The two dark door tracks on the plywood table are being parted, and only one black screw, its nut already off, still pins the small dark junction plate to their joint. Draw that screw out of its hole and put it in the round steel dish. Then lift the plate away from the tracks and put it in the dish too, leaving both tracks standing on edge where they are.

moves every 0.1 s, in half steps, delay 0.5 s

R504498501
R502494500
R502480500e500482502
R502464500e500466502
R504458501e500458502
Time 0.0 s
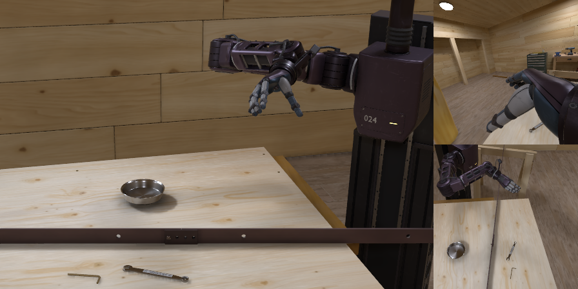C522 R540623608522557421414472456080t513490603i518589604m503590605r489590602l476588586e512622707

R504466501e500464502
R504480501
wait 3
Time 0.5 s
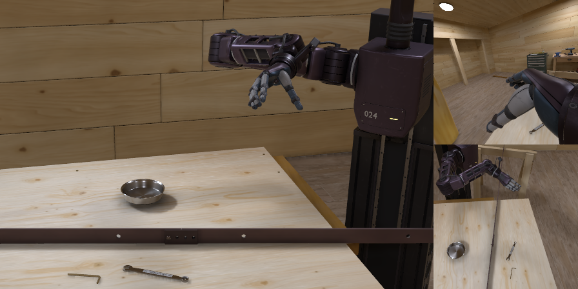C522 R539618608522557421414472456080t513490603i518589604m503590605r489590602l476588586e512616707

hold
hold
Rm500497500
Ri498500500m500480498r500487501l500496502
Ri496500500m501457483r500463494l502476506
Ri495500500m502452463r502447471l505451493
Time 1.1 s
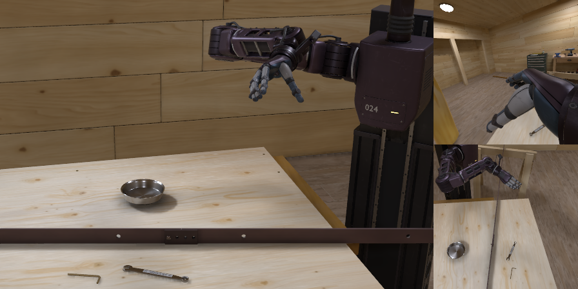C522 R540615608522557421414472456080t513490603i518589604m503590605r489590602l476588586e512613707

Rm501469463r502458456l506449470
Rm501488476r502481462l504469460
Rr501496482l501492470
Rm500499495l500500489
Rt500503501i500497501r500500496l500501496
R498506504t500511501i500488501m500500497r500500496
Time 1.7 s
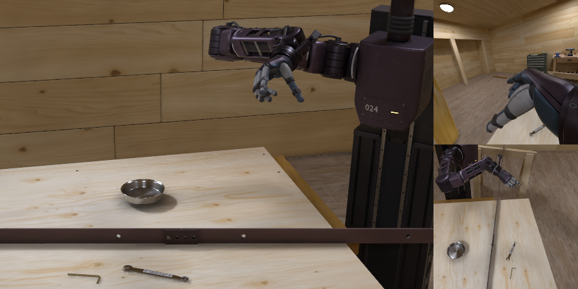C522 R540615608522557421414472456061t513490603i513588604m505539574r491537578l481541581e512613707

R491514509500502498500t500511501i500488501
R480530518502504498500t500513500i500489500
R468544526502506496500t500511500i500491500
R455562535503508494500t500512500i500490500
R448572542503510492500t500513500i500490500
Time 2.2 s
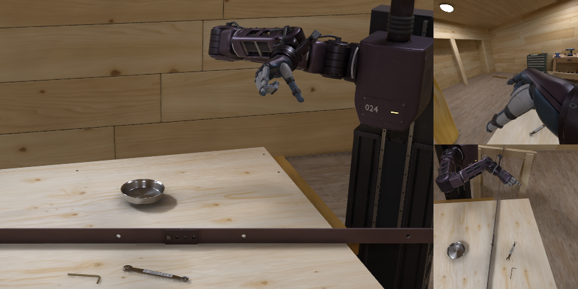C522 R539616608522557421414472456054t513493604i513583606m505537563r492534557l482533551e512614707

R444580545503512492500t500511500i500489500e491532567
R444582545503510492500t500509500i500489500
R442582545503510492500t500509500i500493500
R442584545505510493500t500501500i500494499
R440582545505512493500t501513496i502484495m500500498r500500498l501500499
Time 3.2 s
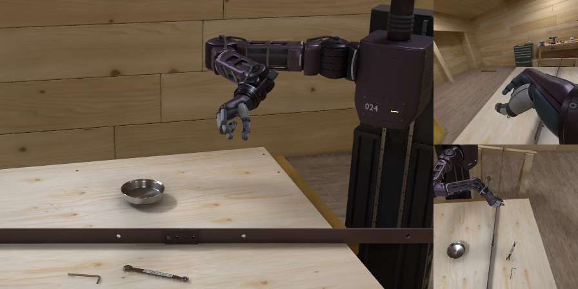C522 R514649627516559421406484469009t513522604i513552605m505537562r492534555l482533550e510628733

R440582545505512491500
R442582545503512492500
R444580541503510494500
R449580536503510492500
R461576521503508494500e498514486
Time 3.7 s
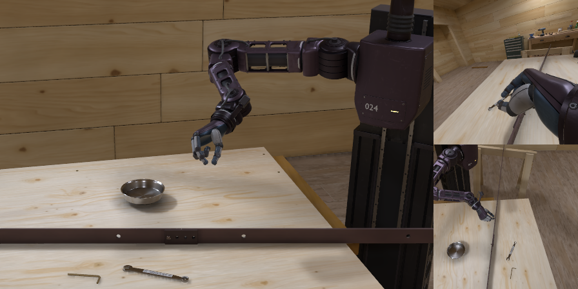C522 R500668637514560421403491477001t513528603i514547604m505537561r492534555l482533550e511632742

R473572509502506496500
R485562494502504498500
R493554489
R500538488e502530484
R501524490e503526490
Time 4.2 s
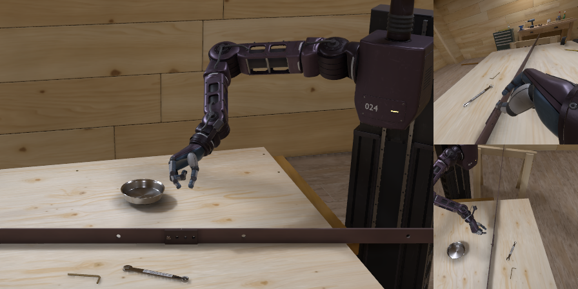C522 R485691648511561421401499486008t513524604i513554605m505537563r492534556l482533550e513636745

R503512494
hold
hold
hold
hold
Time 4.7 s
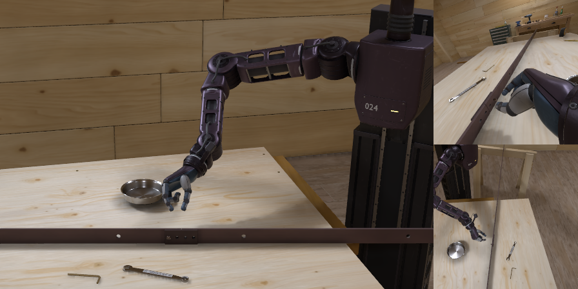C522 R483703646510562422401500487008t513524604i513554605m505537563r492534556l482533550e512643740

hold
R502496500
hold
hold
hold
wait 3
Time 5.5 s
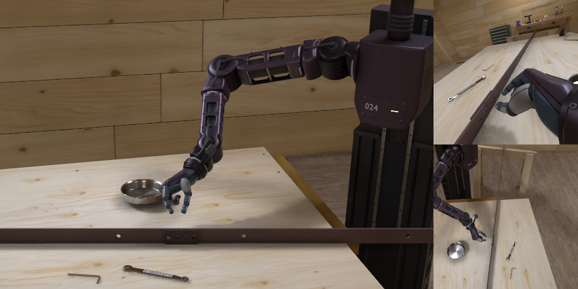C522 R483703646510562422401500487008t513524604i513554605m505537563r492534556l482533550e512643739

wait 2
R501508494
R501518490
R500532484e504532482
R499538480e508542481
R499538478
R499526478
R501512478
R502504482e504516486
R502498484e505514493
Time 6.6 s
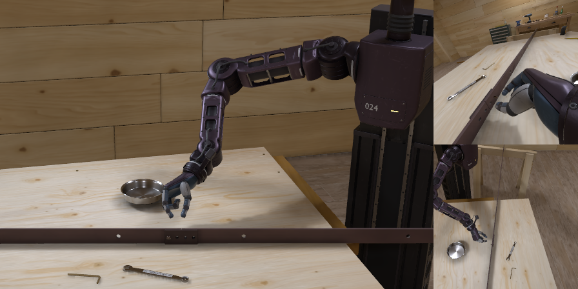C522 R483707644510562422401500487008t513524604i513554605m505537563r492534556l482533550e513646737

R502500486e505514493
R502498488e503510492
R503500490
R503498494
hold
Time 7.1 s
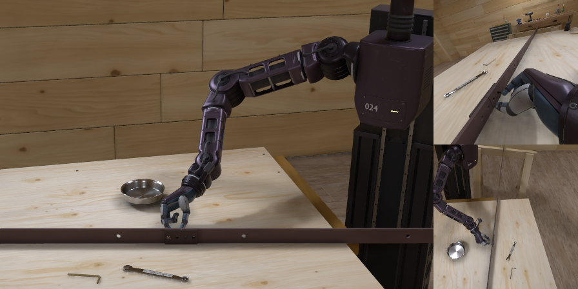C522 R482713638510562422401500487008t513524604i513554605m505537563r492534556l482533550e514654732

hold
hold
R501496508506500503500
R500490514512502503500
R500470514522504503500
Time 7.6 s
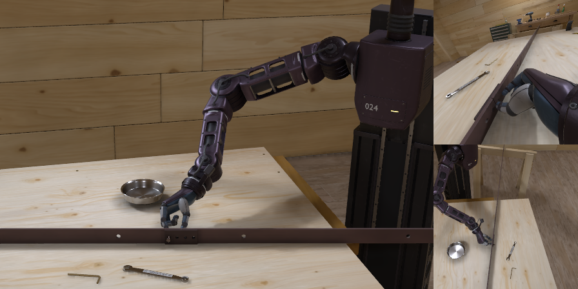C522 R482713636510562422401500487008t513524604i513554605m505537563r492534556l482533550e515655731

R501454508532504504500
R502448498538504505500
R502452488540504505500
R500466482540502505500
R499480480540502505500
R497490479540504505500
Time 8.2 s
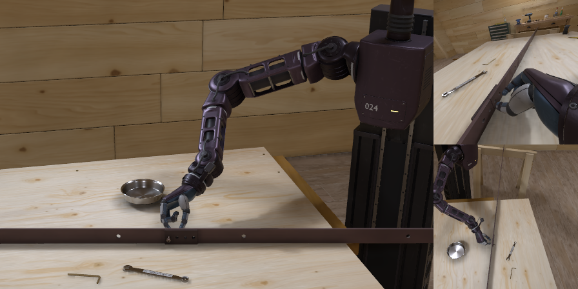C522 R482709638507570429401499489008t513524604i513554605m505537563r492534556l482533550e512648731

R497494477540504505500
R497498475540504505500
R497498475540504505500
R497500475539504507500
R497500475539504507500
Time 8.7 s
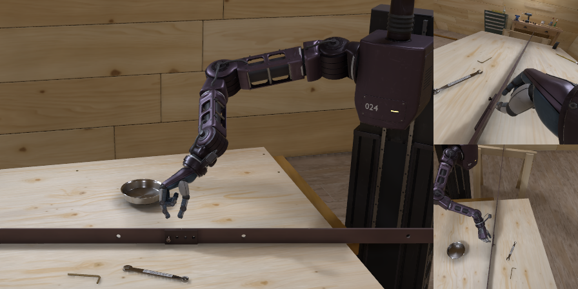C522 R481702636502590456400498492008t513524604i513554605m505537563r492534556l482533550e511642720

R499500478533504506500
R499498480528504504500e524490435
R500500488520502503500e518490450
R499496492514502504500e514490466
hold
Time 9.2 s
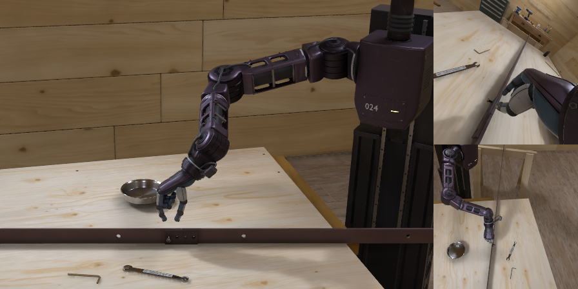C522 R479702631497599489400497494008t513524604i513554605m505537563r492534556l482533550e514641701

hold
hold
hold
hold
hold
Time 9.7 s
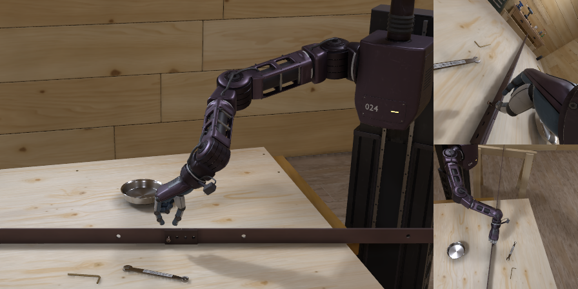C522 R478702628495600508400495496008t513524604i513554605m505537563r492534556l482533550e518640691

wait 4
R502508500
R502520500
R504534501
R504540501
R504536501
R504526501
R504520501
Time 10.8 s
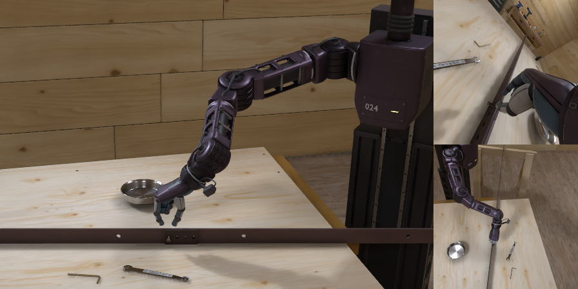C522 R478704628494599508400495496008t513524604i513554605m505537563r492534556l482533550e519641690

R502514500
R502508502
hold
hold
Rt500506500i500496500
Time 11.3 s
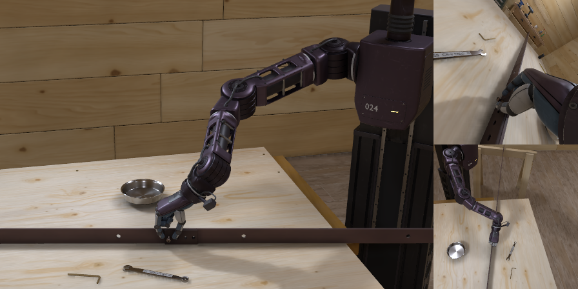C522 R479712628494599508400495496008t513524604i513554605m505537563r492534556l482533550e521645688

hold
Ri500496500
Rt500505500i501495500
Rt500504500
Rt500505500i501495500
Rt500501500i500497500
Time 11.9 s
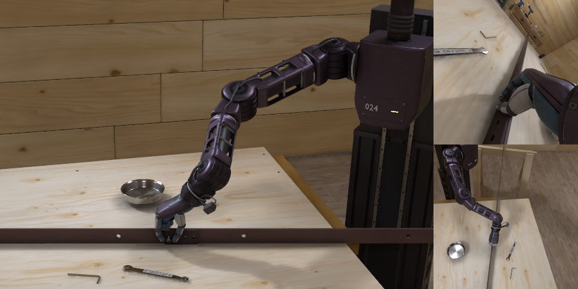C522 R479714628494599508400495496005t513526605i513552605m505537563r492534556l482533550e521646688

Rt500503499i500497499m500500499r500500499l500500499
R502498500m500500498r500500498l500500498
Rt500506498i501495498m500500497
Rr500500498l501500498
hold
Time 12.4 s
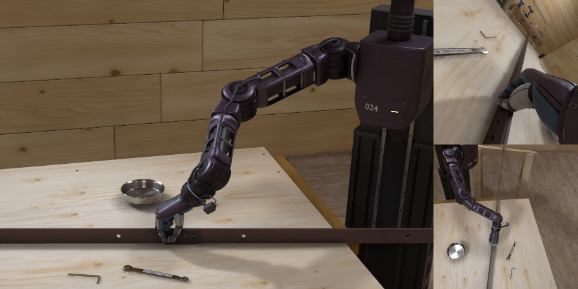C522 R479714628494599508400495496000t513531605i514547606m505537563r492534556l482533550e521646688

hold
hold
R502498496
R503498492
R503498488
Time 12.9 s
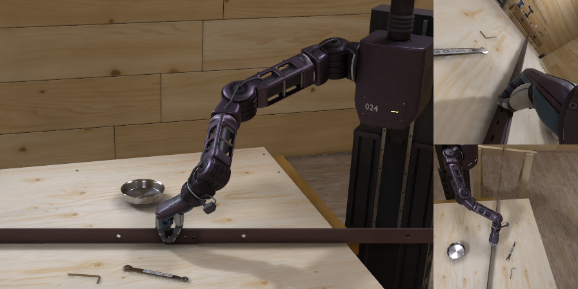C522 R479714628494599508400495496000t513532605i514547605m505537560r492534553l482533548e521646688

R503498488
R504498486
R502498488
R503498492
hold
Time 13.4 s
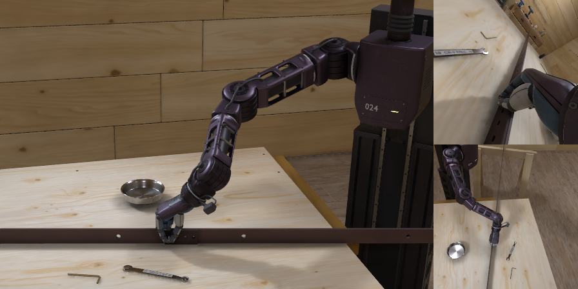C522 R479714627494599508400495496000t513532605i514547605m505537560r492534553l482533548e522646686

hold
hold
hold
R502490496
R503478492
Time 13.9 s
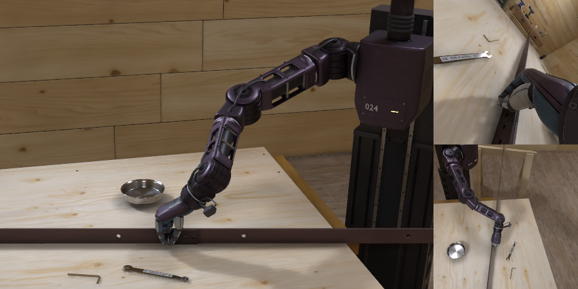C522 R479714624494599508400495496000t513532605i514547605m505537560r492534553l482533548e524647683

R503462490
R502452496
R497444510e479464520
R492446529e469456534
R485464557e461458554
R480486580
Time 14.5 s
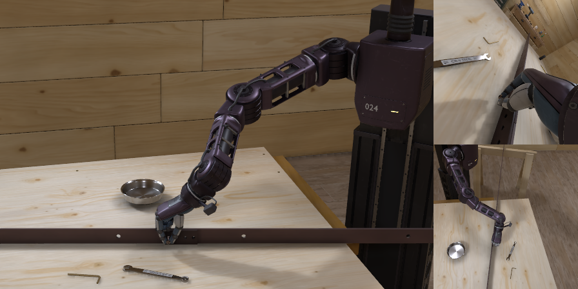C522 R479711623494599508400495496000t513532605i514547605m505537560r492534553l482533548e524646683

R476498594
R474498593
R474498591
R476500592t501505499i500496499r500501499
R476500594
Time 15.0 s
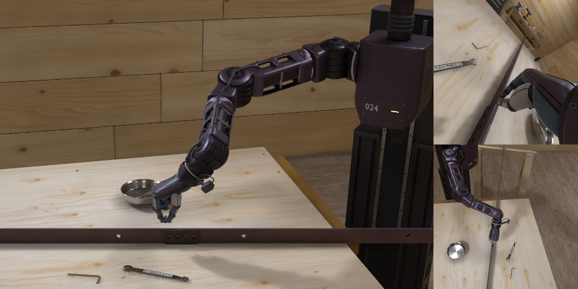C522 R476700631494599508400494496000t513532605i514547605m505537560r492534553l482533548e518637690

R476500594
R474498593
R474500593
R474500593
R474500593
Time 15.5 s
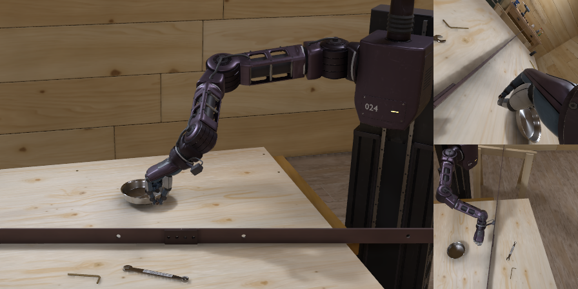C522 R469701656494599508400494496000t513532605i513547606m505537559r492534552l482533548e510634717

R477500588
R480500580
R484498566
R485498555
R491500537
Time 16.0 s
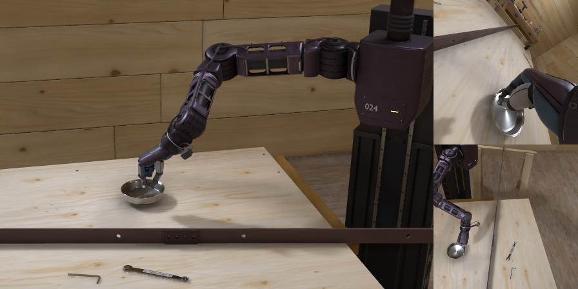C522 R462701680494599508400494496000t513533605i513547606m505537559r492534552l482533548e510633737

R495500524
R498498512
R499498504
hold
hold
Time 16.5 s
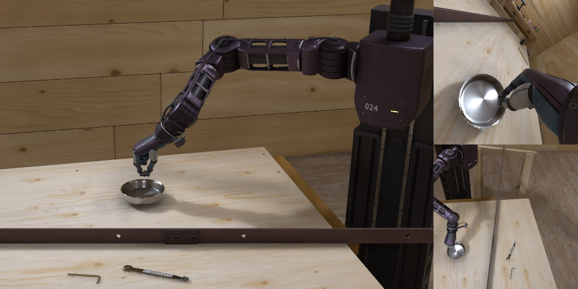C522 R458701695494599508400494496000t513533605i513547606m505537559r492534552l482533548e513631748

hold
R502508498
R502518498
R500532500
R500540500
R500538500
R500530500
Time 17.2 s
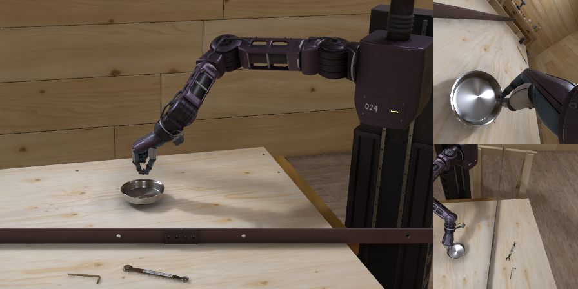C522 R457701698494599508400495496000t513533605i513547606m505537559r492534552l482533548e514631750

R500520500
R502514498t501503499i501496499
R502508498t500501500i500499500
R502502500t500499500i500501500
Rt500497500i500503500
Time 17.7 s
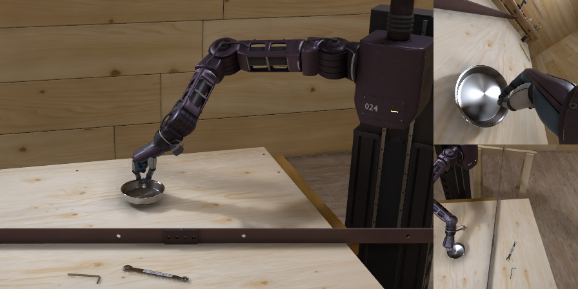C522 R457709697494599508400495496000t513533605i513547606m505537559r492534552l482533548e513633747

Rt500495500i499505500
Rt500493499i499506499m500500501r500500501l500500501
Rt500496500i500503500m500500502r500500502
hold
Rm500500502r500500502l500500502
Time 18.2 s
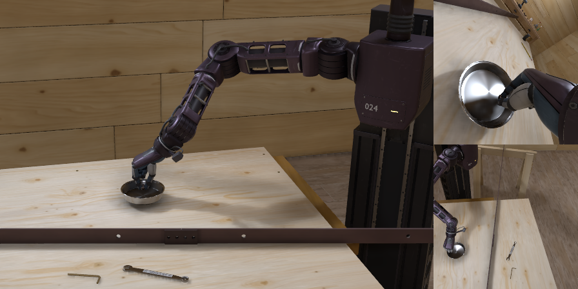C522 R457712697494599508400495496000t513532605i513548606m505537559r492534552l482533548e512634745

hold
hold
R502488500t500494499i499506499r500499501
R502474500t500496499i499504499
R502454498t500485500i500515500
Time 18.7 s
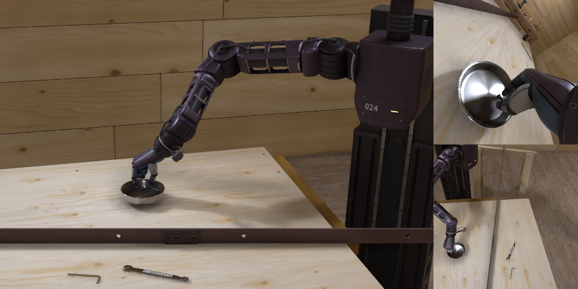C522 R457712697494599508400495496006t513526605i513553606m505537562r492534555l482533549e512634745

R505440495500500498500t500475500i500524500
R511436477498500498500t500471500i500528499
R522442452498500498500t500477498i500522498
R534464426498500498500e487492462
R542486407
R548496395498500498500
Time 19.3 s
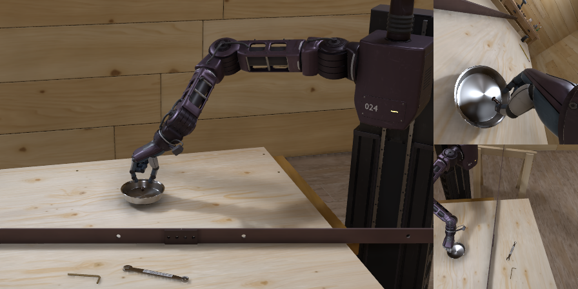C522 R457705697495600508400495496027t513512605i513567606m505537562r492533556l482533550e513632748

R550500393
R547500397498500498500
R547500397498500498500
R550500395
R549500397498500498500e506492408
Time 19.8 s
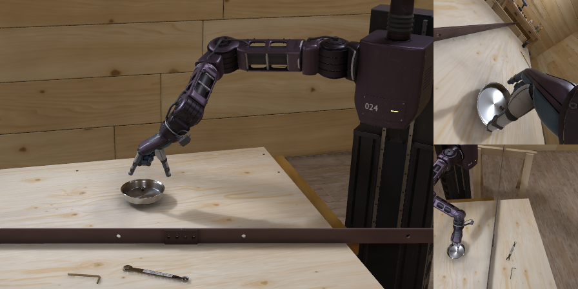C522 R465697679496600507400497496060t513490603i513589604m505537562r492533556l482533550e510631738

R547498399496500498500e511476401
R545496403e517470397
R541498414e522480408
R533502428498498500500e523484426
R523510444e521496444
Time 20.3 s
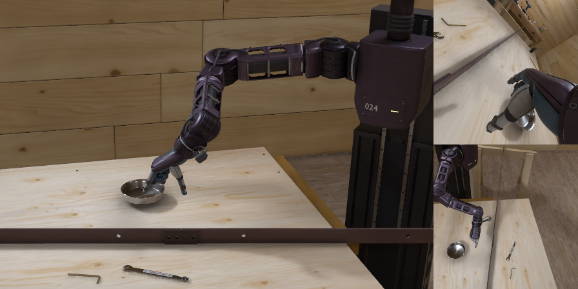C522 R476697653499600506400499496061t513490603i513589604m505537562r492533556l482533550e510633716

R515520460e518512454
R509522477e514516471
R504516486500500500500
R502508496
hold
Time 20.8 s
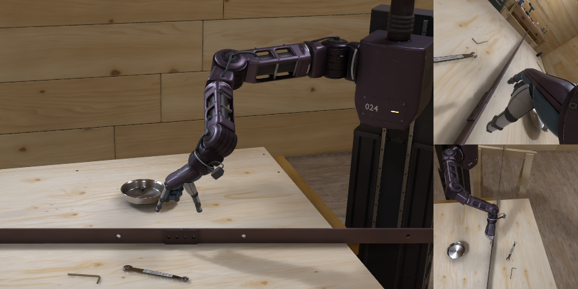C522 R485698632499600504400500496061t513490603i513589604m505537562r492533556l482533550e515628695

hold
hold
hold
hold
hold
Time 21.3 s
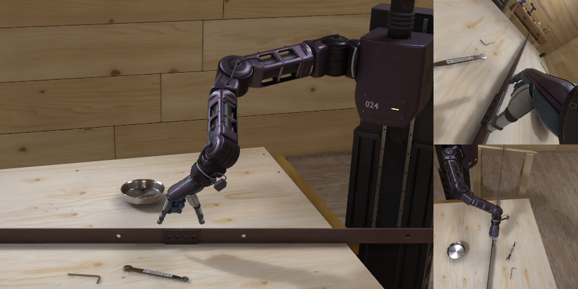C522 R486702629500600504400500496061t513490603i513589604m505537562r492533556l482533550e517630690

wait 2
R502506500
R504516501
R504526502
R503530504
R501528506
R503520504
R503510506
R503502506
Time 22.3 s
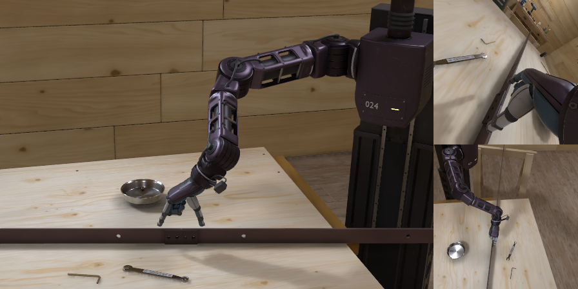C522 R486705629500600504400500496061t513490603i513589604m505537562r492533556l482533550e517632690

R501500506
hold
hold
Rt500509502i500495502
Rt500510502
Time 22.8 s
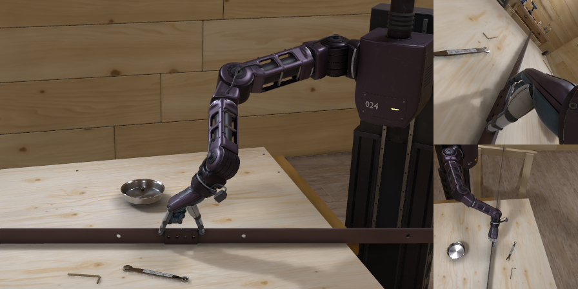C522 R486710630500600504400500496061t513490603i513589604m505537562r492533556l482533550e518635690

Ri500496501
Rt499502501i500497501
Rt499504501i500493502m500500499r500501498l500500499
Rm500500497r500500498l500500498
Rt500506501r500500497
Ri499495501m500500497l500500498
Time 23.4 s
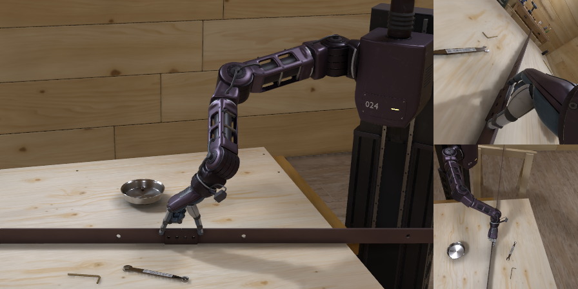C522 R486710630500600504400500496054t513494604i513586605m505537562r492533556l482533550e517635690

hold
Rm500500498r500501498l500501498
hold
hold
R502496502
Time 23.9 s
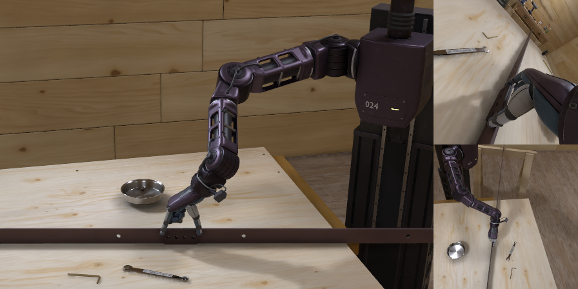C522 R486710630500600504400500496052t513495605i514584606m505537560r492534554l482533549e517635690

R502494502
R502494500
R502494500
R500494498
hold
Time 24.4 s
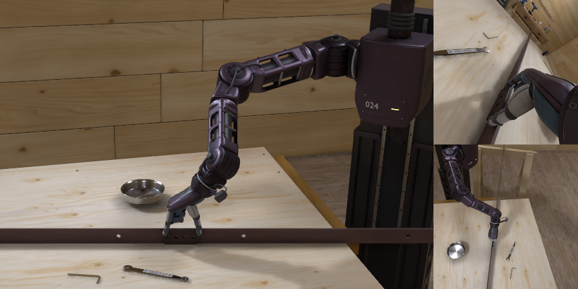C522 R486710630500600504400500495048t514497605i514579607m505537558r492534551l482534546e517635690

R502498498
R504502499
hold
R502502500
hold
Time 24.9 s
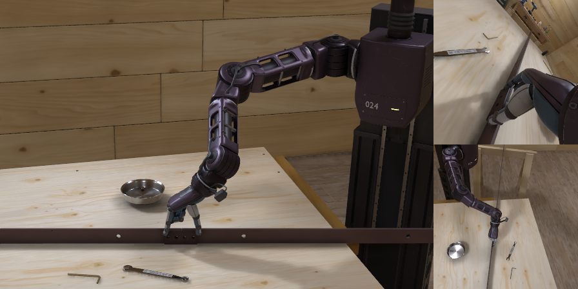C522 R486709629500600504400500496045t514499605i513577607m505537557r492535551l482534546e518635690

hold
Rt499498500i500505499m500500501r500500501l501500501
Rt499493499i500509498m500500503r500500502l501499502
Rt499490498i500511497m500500505r499500503l500499503
Rl500499502
